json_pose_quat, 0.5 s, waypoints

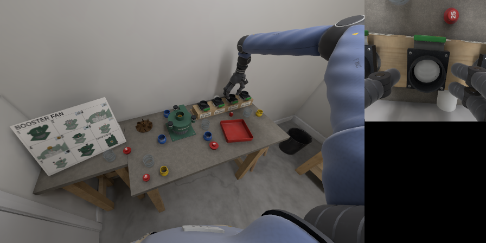R 930 -533 921, 1 1 -100, -21 98 1, 71, tips 0 -48 176, 15 46 178, -15 46 178. Base. Camera 138 -20 1535, 68 -11 -73, -16 -99 0
{"arm": {"position": [0.930, -0.533, 0.921], "rotation": [0.003, -0.106, 0.994, 0.003], "gripper": 0.071, "thumb": [0.000, -0.048, 0.176], "index": [0.015, 0.046, 0.178], "middle": [-0.015, 0.046, 0.178]}, "base": [0.000, 0.000, 0.000]}

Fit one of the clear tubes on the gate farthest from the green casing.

{"arm": {"position": [0.873, -0.576, 0.946], "gripper": 0.074, "thumb": [0.000, -0.049, 0.176], "index": [0.015, 0.047, 0.178], "middle": [-0.015, 0.048, 0.178]}}
